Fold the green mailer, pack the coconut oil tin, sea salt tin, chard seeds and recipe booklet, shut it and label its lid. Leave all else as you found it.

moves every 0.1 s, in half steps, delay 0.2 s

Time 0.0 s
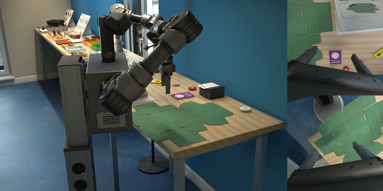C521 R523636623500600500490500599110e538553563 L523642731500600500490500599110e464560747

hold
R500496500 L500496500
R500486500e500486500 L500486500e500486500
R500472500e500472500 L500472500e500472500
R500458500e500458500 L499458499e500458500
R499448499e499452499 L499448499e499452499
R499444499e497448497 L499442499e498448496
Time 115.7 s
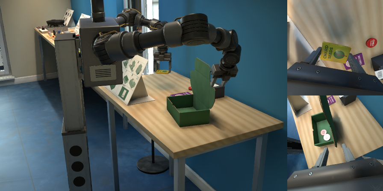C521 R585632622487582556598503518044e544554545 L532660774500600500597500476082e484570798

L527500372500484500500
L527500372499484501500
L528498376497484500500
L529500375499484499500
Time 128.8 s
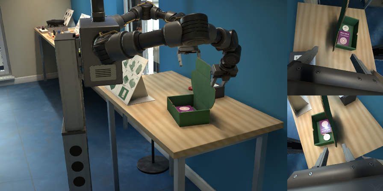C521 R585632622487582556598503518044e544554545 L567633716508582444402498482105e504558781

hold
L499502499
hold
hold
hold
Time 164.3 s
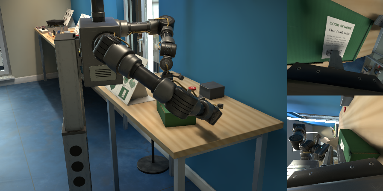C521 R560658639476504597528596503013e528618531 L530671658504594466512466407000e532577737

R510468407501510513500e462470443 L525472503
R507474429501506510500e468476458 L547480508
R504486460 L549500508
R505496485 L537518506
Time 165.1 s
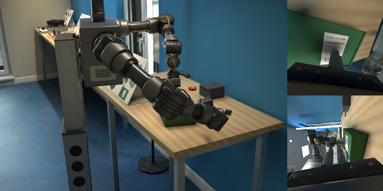C521 R563651615484501599517598502013e519612518 L539670660503594466512466407000e532577738

L499492499
L503478500
L527472502
L548478507e499480501
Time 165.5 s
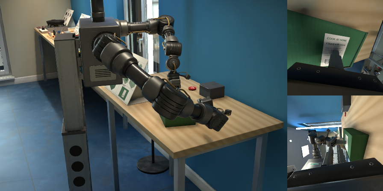C521 R563651615484501599517598502013e519612518 L539670660504594466512466407000e532576738

L549500508e500494497
L534518506e502510493
L518526502e503516497
L507524502
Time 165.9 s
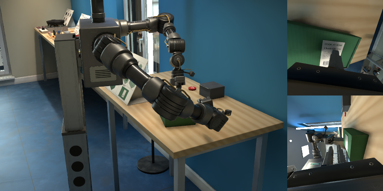C521 R563651615484501599517598502013e519613518 L547667661504594466512466407000e532574738

L499518501
hold
hold
hold
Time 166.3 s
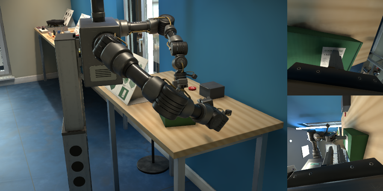C521 R563650615484501599517598502013e519612518 L549670661504594466511466407000e532576737

hold
L499508501
R500500500500500500540 L499494501500500500540
R501500501500500500540 L499468501500500500540
R501500501500500500540 L497436506503500500540
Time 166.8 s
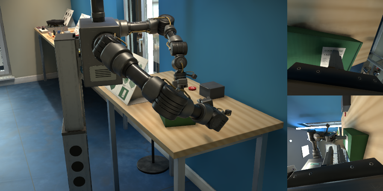C521 R563651615484501599517598502013e519612518 L549670661504594466511466407000e532576738

R499498501500500500540 L493408518504500501540
R497498500500500500539 L481410543510500502540
L469430577518500502540e477420531
L460452602525500503537e472424535
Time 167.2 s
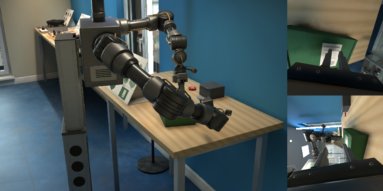C521 R563651615484501599517598502063e519612518 L548658663504595468512467406036e530564741

L457464614530500505500e471432536
L457470614528500506500e470444538
L455472612528500506500e468448536
L460474602525500503500
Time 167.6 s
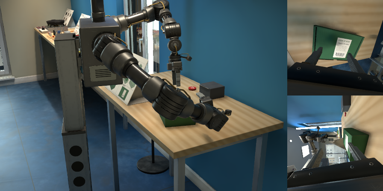C521 R563651615484501599517598502080e519612518 L540648682503599483512483402080e525551748

L467478581521500502500
L478486555516500502500
L490494527
hold
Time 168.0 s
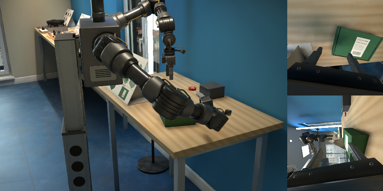C521 R563650615484501599517598502080e519612518 L533643700501600498513498401080e520544754

hold
L500500500
hold
hold
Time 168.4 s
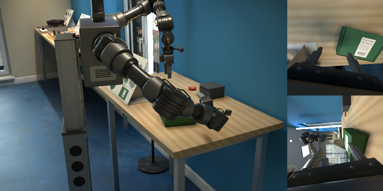C521 R563651615484501599517598502080e519612518 L533643701500600500512500401080e520544754

R500500500
hold
hold
hold
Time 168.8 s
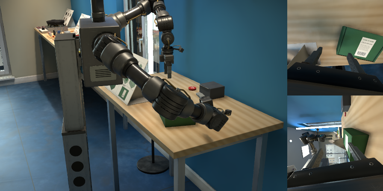C521 R563651615484501599517598502080e519612518 L532643702500600500512500401080e520544754

hold
hold
hold
hold
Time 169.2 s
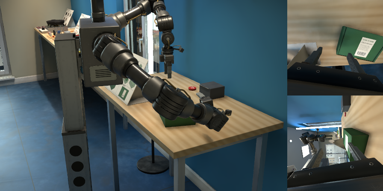C521 R563651615484501599517598502080e519612518 L533643702500600500512500401080e520544754

hold
hold
hold
hold
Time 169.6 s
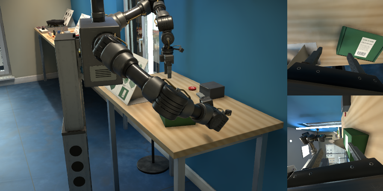C521 R563651615484501599517598502080e519612518 L532643702500600500512500401080e520544754

done
